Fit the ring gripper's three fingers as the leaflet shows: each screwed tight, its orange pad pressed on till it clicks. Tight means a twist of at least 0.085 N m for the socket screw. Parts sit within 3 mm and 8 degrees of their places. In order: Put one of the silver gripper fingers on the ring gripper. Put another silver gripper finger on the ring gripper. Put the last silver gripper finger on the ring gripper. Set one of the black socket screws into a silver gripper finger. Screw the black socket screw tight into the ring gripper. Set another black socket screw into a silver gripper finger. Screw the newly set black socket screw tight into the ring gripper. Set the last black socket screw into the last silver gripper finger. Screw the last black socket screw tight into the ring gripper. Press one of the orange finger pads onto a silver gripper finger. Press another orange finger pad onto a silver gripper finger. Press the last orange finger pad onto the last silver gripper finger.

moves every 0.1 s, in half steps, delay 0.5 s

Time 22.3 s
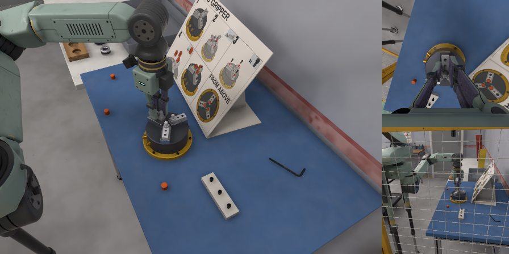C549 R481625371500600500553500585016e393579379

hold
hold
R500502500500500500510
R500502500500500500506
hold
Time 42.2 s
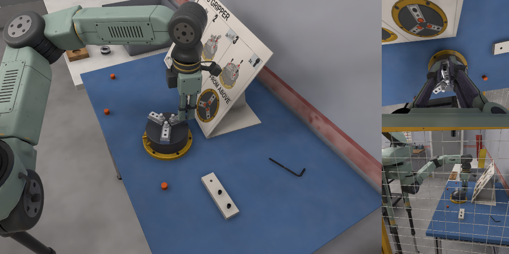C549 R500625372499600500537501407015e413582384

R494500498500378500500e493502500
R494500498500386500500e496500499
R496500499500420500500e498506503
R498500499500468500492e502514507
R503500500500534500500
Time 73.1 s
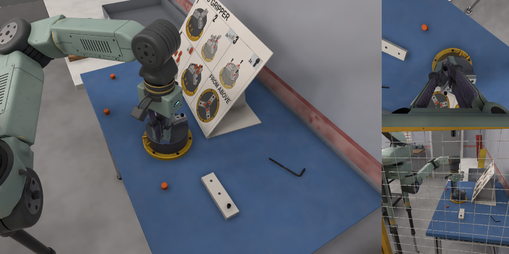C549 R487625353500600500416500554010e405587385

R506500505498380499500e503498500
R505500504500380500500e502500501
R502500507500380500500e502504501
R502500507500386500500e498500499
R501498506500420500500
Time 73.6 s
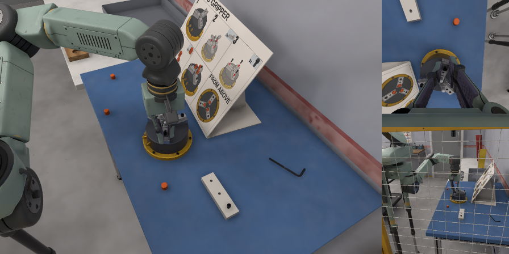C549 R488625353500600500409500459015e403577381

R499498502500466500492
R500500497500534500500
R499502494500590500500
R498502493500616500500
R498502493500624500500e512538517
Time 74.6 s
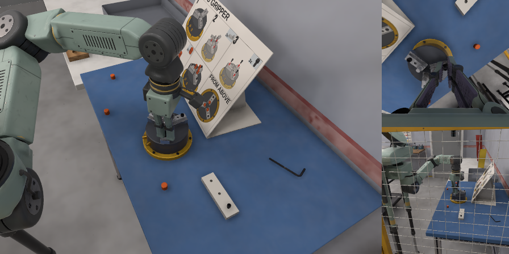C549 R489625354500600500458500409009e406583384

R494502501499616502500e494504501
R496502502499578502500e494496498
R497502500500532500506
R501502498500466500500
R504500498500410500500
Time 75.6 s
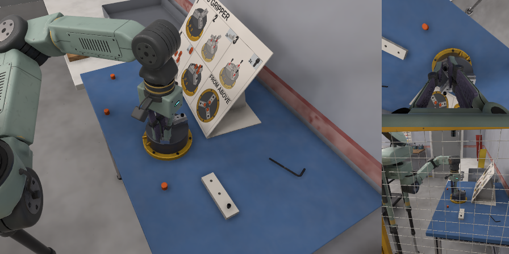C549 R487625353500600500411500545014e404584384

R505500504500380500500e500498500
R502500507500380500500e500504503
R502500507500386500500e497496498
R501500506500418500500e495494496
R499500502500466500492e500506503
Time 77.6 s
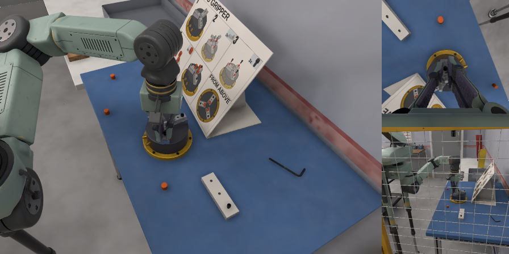C549 R487625353500600500402500521009e405586384

R507500500500378500500e497468485
R508500503500378500500e504494498
R508500503500380500500e504500501
R505500504500376500500e501494498
R504500505500380500500e502502501
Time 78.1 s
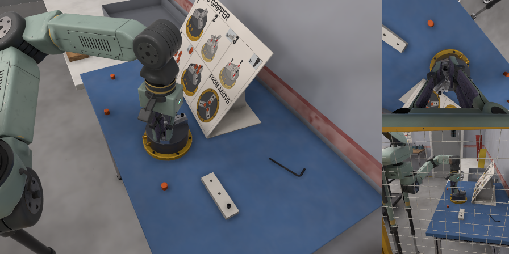C549 R487625353500600500401500515015e403578381

R502500507500378500500e500504503
R501500506500388500500e498498499
R501498506500418500500
R500500503500460500500
R500500500500486500500
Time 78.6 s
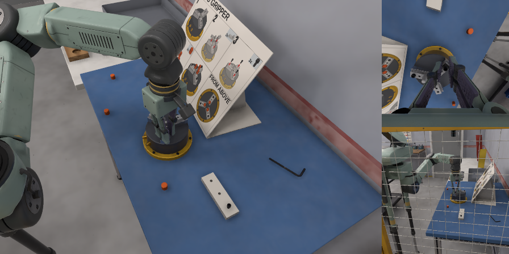C549 R489625353500600500435500424015e404576381

hold
hold
R500500500
R500500500500508500492
R500500497500550500500
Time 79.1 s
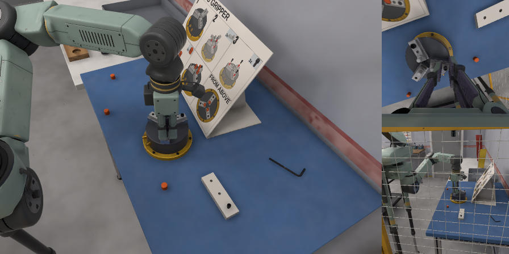C549 R489625355500600500511500401015e403575380

R499500494500594500500
R498502493500616500500
R498502493500620500500e514542518
R496502495500622500497e505524509
R494502495500622500500e498510503
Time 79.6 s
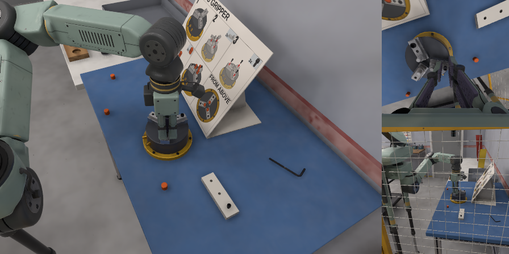C549 R489625354500600500498500400010e404577381

R492502497500620500500e491498498
R494502498499624502500e491496498
R493502500499620502500e494504501
R493502500499616502500e490496497
R494502501500580500500e491492495
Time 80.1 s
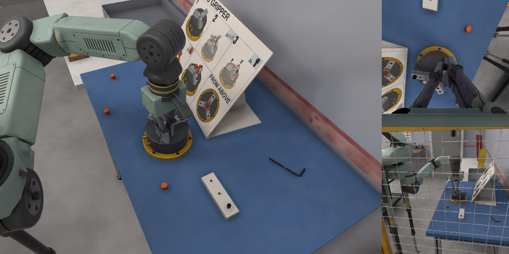C549 R488625353500600501416500446009e407585385

R497502500500534500506
R501502498499464502500
R504500498499410502500
R507498498500384500500e491450478
R507498500500380500500e497472488
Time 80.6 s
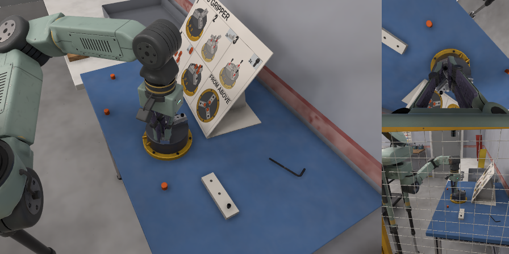C549 R487625353500600500412500548009e405585384

R508500503500378500500e501494498
R506500505500378500500e505506504
R505500504501380498500e503504502
R504500505501378498500e498498499
R504500505500378500500e500500500
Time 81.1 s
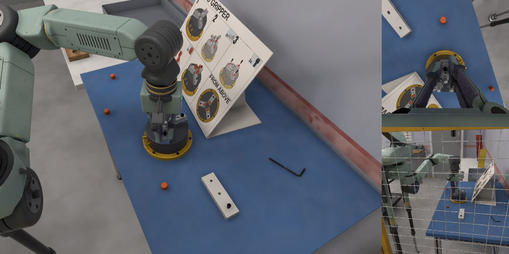C549 R488625353500600500400500493015e403578381

R502498507500386500500e499502502
R501500506500420500500e502506504
R499500502500466500492e502514507
R500500497500534500500
R499500494500592500500
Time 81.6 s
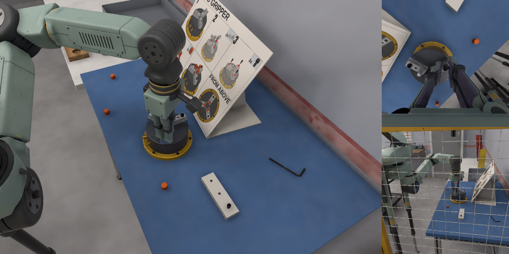C549 R489625354500600500463500407015e404577381

R498500493500618500500e513536515
R498500493500624500500e505516506
R496500495500620500497e499504502
R494500495500622500500e497502500
R494500495500622500500e496506502
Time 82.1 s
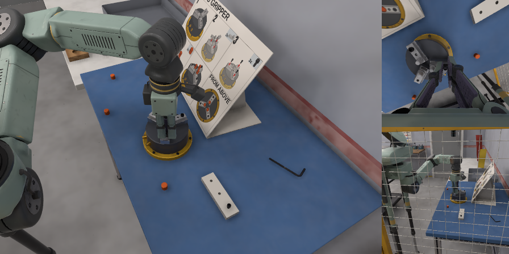C549 R489625354500600500489500401009e405580382

R494500498499622502500e494502501
R493500500499620502500e492496497
R493500500500612500500e494506501
R494500501500580500500e499506502
R497500500499534502506e497494498
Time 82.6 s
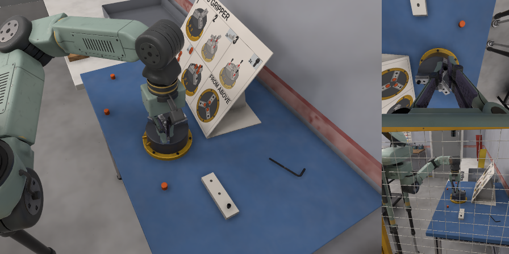C549 R488625353500600501406501467009e406585385

R501500498499464502500
R504500498500408500500
R506500499500382500500
R506500499500378500500e495462484
R507498500500380500500e506494499
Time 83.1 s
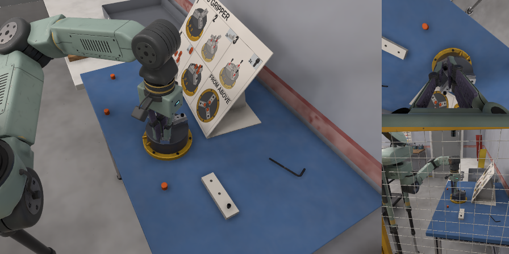C549 R487625353500600500416500554009e405587385

R508500503500380500500e509506505
R506500505500380500500e503498500
R504500505500378500500e501498498
R502498507500376500500e500504503
R502500507500386500500e498496499
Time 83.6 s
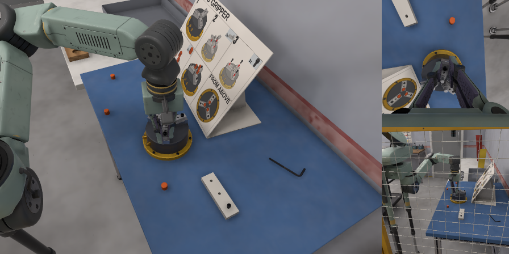C549 R488625353500600500405500470015e403576380

R501500506500422500500e497494498
R499500502500470500492e500506503
R500500497500536500500
R499500494500590500500
R498500493500616500500
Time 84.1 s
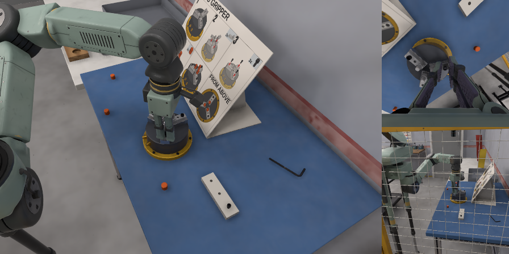C549 R489625354500600500485500401015e404577381

R498500493500620500500e510532513
R495500494500622500497e497502500
R495500494500622500500e494496498
R494500495500622500500e494504501
R492500497499622502500e491498498
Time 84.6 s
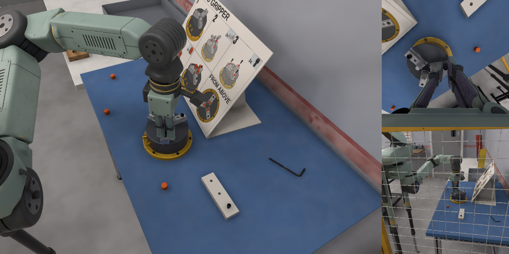C549 R489625354500600500467500405009e405581383

R493500500499620502500e496506502
R493502500499614502500e494504501
R494500501499580502500
R497500500499532502506
R501500498500466500500e492476491
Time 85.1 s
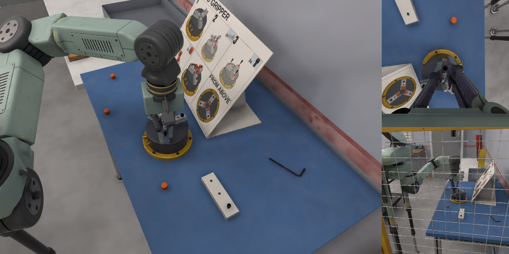C549 R488625353500600501401501488009e406585385

R504502498500410500500
R507500498500382500500
R507500500498378499500e493462482
R506498502498378499500e501492496
R505500504500380500500e504502501
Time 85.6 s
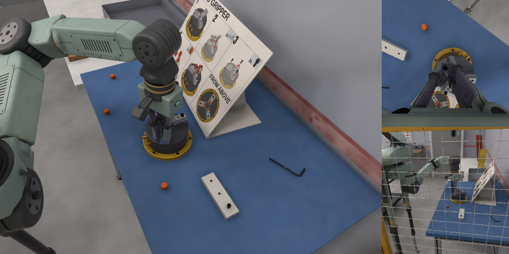C549 R487625353500600500414500552012e405587385

R505500504500378500500e503498500
R505500504500376500500e503502502
R502500507500380500500e502504501
R502500507500384500500e498498499
R501500506500420500500
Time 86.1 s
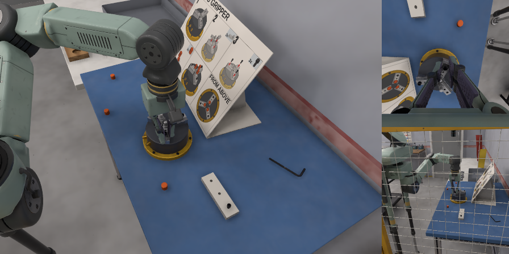C549 R489625353500600500419500441015e403577381

R500498503500460500500
R500500500500484500500
hold
hold
hold
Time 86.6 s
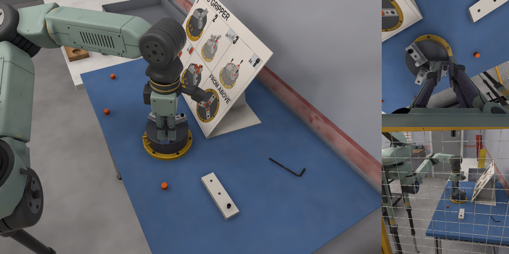C549 R489625354500600500506500400015e403576380

R500500497500550500492
R499500494500600500500
R499500494500618500500
R496500495500620500500e512534514
R495500494500622500500e505524509
R494500495500624500500e500510503
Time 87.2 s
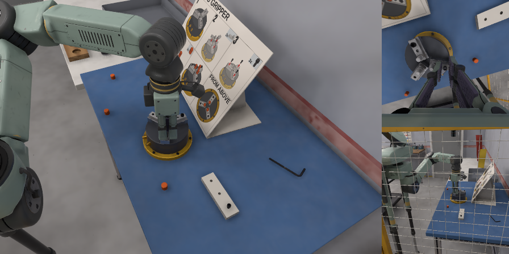C549 R489625354500600500513500401015e403575380

R494500495500620500497e494498498
R492500497500622500500e491498498
R493500500500620500500e494504501
R493500500499614502500e490494497
R494500501499578502500e491490495
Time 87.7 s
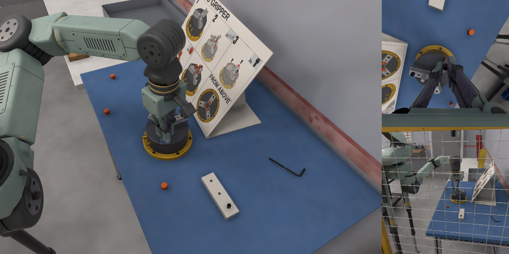C549 R489625353500600500422500438009e407585385

R497500500499532502506
R501500498500466500500
R504500498500410500500
R507500498500382500500e491450478
R507500500500380500500e500476490
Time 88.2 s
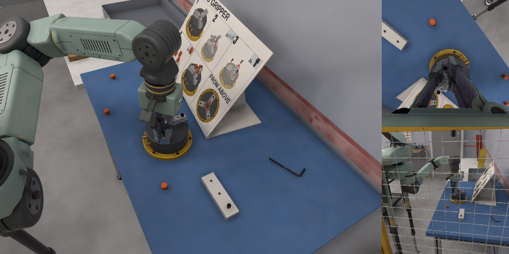C549 R487625353500600500409500541009e405585384

R506500502500378500500e504494498
R505500504498380499500e505506504
R505500504500378500500e503502502
R506500505500376500500e501496498
R504500505500380500500e500500500
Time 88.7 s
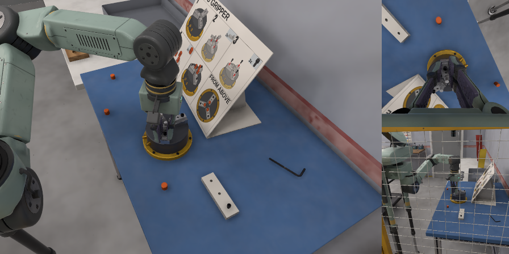C549 R487625353500600500400500504015e403578381

R501498506500386500500e499502502
R501498506500418500500e500506503
R500500503500468500492e502514507
R500500497500536500500
R499500494500592500500
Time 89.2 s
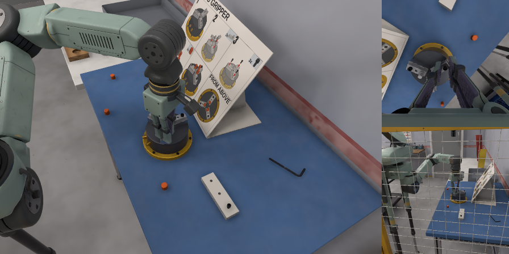C549 R489625353500600500453500412015e404577381

R498502493500618500500e513536515
R498502493500622500500e502516507
R495502494500622500497e499506502
R494502495500620500500e494498498
R494502495499620502500e494496498
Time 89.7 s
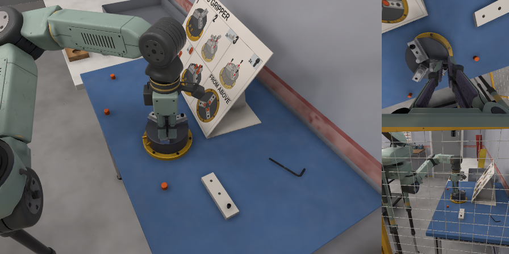C549 R489625354500600500499500400010e405580383

R492502497499622502500e496506502
R493502500499620502500e494504501
R493502500500616500500e495512504
R494502501500580500500e498512503
R497502500499532502506e497496498
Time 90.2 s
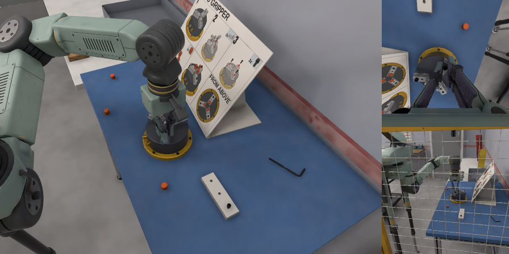C549 R488625353500600501410501456009e406585384

R501500498499466502500
R502500497499410502500
R506500499500382500500
R507500500500376500500e494464485
R506500502500378500500e504494498
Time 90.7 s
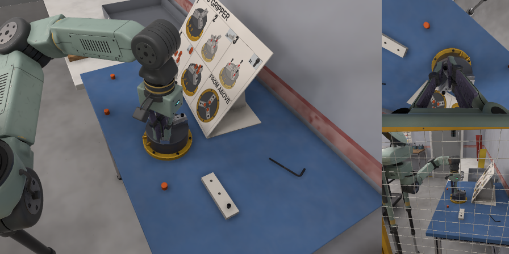C549 R487625353501600501414500552009e405587385

R508500503500380500500e506506505
R506500505500380500500e502500501
R504498505501376498500e500498500
R502500507501378498500e502504501
R502500507500386500500e497496498
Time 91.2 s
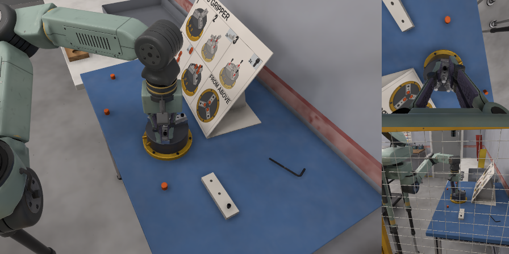C549 R488625353500600500402500480015e403576380

R500500503500422500500e498494496
R499498502500468500492e500506503
R500500497500534500500
R501502496500590500500
R498502493500618500500
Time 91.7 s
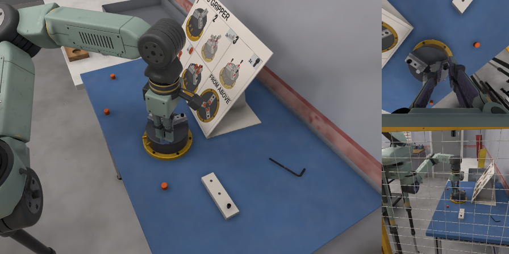C549 R489625354500600500485500401015e404577381

R498502493500622500500e510530513
R495502494500622500500e497502500
R495502494500624500497e494496498
R494502495499622502500e496500499
R492502497499624502500e494498498
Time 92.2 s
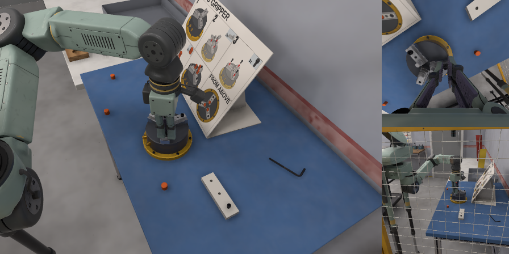C549 R489625354500600500468500405009e407585384

R491502498499622502500e491500498
R493502500499614502500e494504501
R494502501499580502500
R497502498499532502506
R500502497499466502500
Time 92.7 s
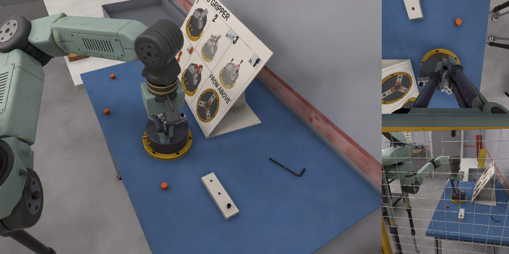C549 R488625353500600501403501476009e406585384

R502502497500410500500e486448479
R506498499500384500500
R507498500500380500500e493460482
R508500503500376500500e504494498
R508500503500378500500e506502502
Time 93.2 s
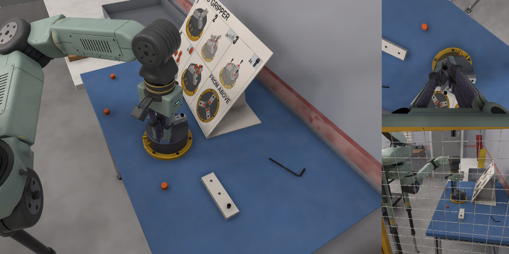C549 R487625353500600500416500554009e405587385

R505500504500378500500e503498500
R505500504500380500500e502502501
R504500505501380498500e500504503
R502498507500386500500e497500500
R499498504500420500500
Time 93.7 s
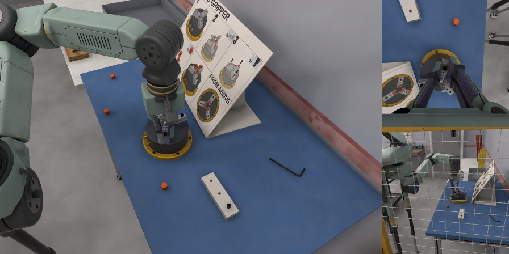C549 R488625353500600500408500460015e403577381

R499500502500460500500
R499500502500486500500
R500500500500496500500
hold
hold
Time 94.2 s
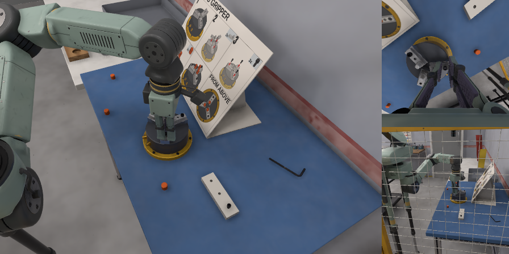C549 R489625354500600500494500400015e404577381

R501500498500550500492
R501502496500600500500
R499502494500620500500
R498500493500622500500e511536516
R496500495500620500500e499510504
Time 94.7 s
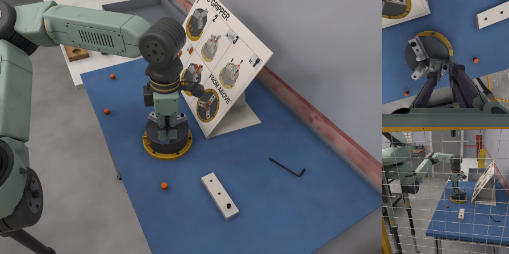C549 R489625354500600500513500401015e403575380

R494500495500622500497e496506502
R492500497500622500500e493502500
R494500498499622502500e490492497
R493500500499624502500e496506502
R494500501500612500500e494504501
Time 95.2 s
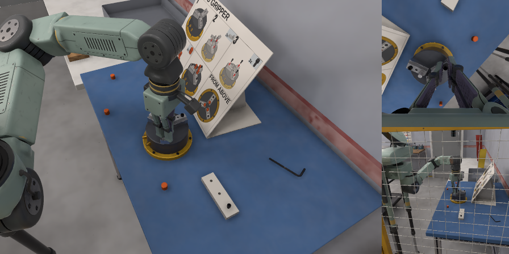C549 R489625353500600500438500422009e407585384

R494500501500580500500e494498498
R497500500500532500506
R501500498499466502500
R504500498499410502500e489448479
R507500498500384500500e490448477
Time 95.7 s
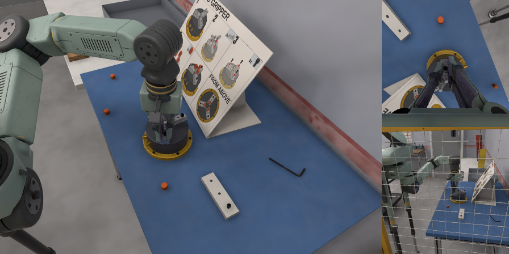C549 R487625353500600500402500521009e405585384

R507500500500378500500e495470486
R508500503500376500500e501494498
R506500505500376500500e506502502
R505500504500378500500e503498500
R504500505500380500500e501498498
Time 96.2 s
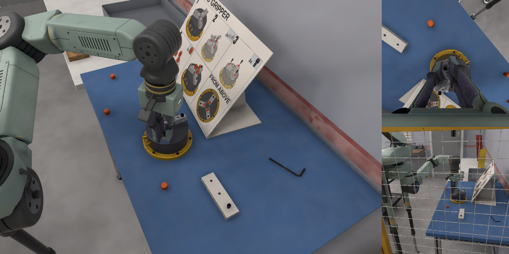C549 R487625353500600500403500526015e403580382

R502498507500378500500e502504501
R502500507500388500500e497494498
R502500504500420500500e497492498
R499500502500466500492e500506503
R500500497500536500500
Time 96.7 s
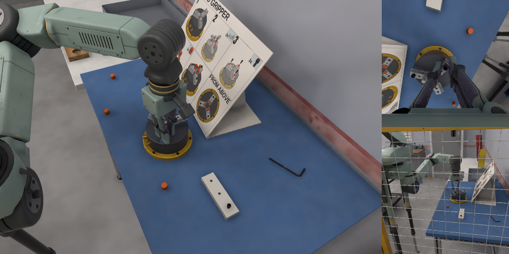C549 R489625353500600500434500425015e404577381

R499500494500592500500
R498500493501616498500
R498500493501622498500e510532513
R496502495500620500500e498498499
R494502495499624502497e500502500
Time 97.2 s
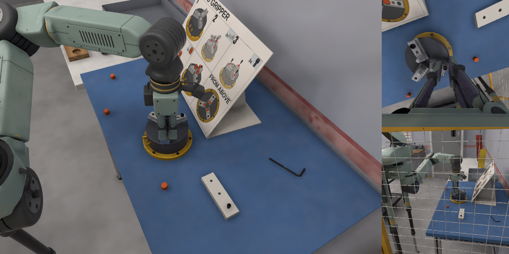C549 R489625354500600500509500400015e403576381

R492502497499620502500e499506502
R494502498500620500500e496500499
R493502500500620500500e496502499
R493502500500614500500e494500498
R494502501499580502500
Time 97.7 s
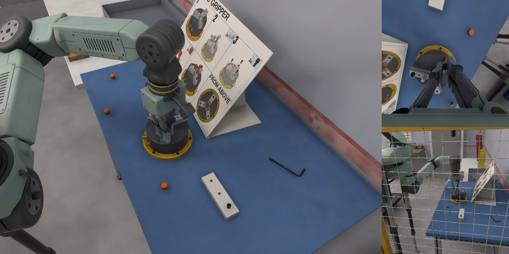C549 R489625353501600500421501438008e406585384

R497502500499532502507
R501502498499466502500e495476491
R504502498500410500500
R507498498500382500500
R507498500500376500500e495464484
